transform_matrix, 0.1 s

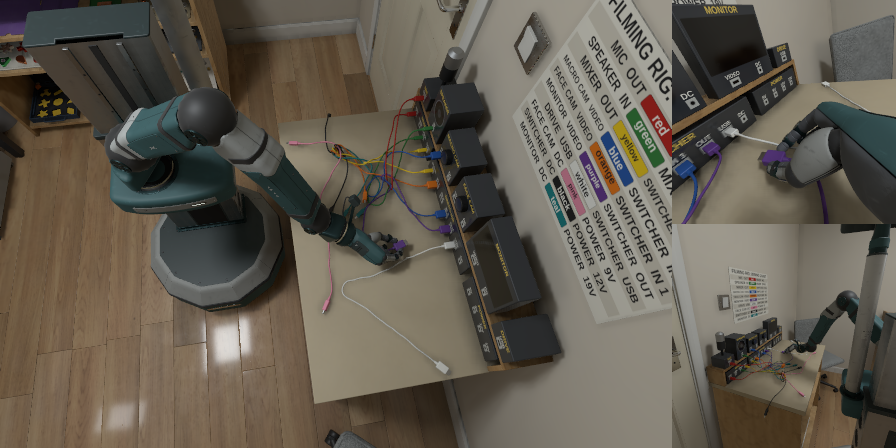R 340 600 34, -20 81 -55, 97 24 0, 5, tips 16 35 124, 16 65 125, 6 44 64. Base. Camera 637 352 996, -37 10 -92, 17 98 4
matrix: -0.133 0.971 -0.199 0.340 0.530 0.239 0.814 0.600 0.838 0.003 -0.546 0.034; gripper: 0.005; thumb: 0.016 0.035 0.124; index: 0.016 0.065 0.125; middle: 0.006 0.044 0.064
base: 0.000 0.000 0.000

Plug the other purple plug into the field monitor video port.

matrix: -0.129 0.973 -0.194 0.341 0.532 0.233 0.814 0.597 0.837 0.002 -0.547 0.066; gripper: 0.000; thumb: 0.017 0.051 0.118; index: 0.018 0.049 0.120; middle: 0.006 0.045 0.063
